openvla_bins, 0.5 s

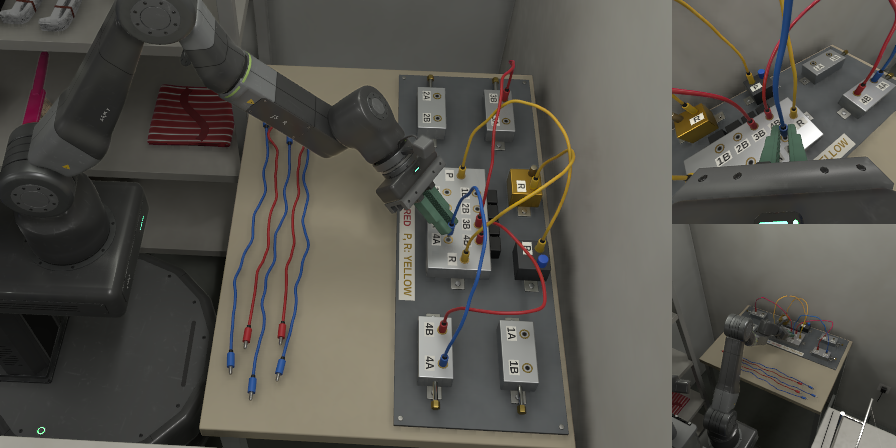R 178 -1 1310, 62 74 27, -58 66 -47, 10. Base. Camera 1948, 0 -57 -82

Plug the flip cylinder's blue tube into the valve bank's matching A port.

128 131 133 128 128 128 0 128 128 128
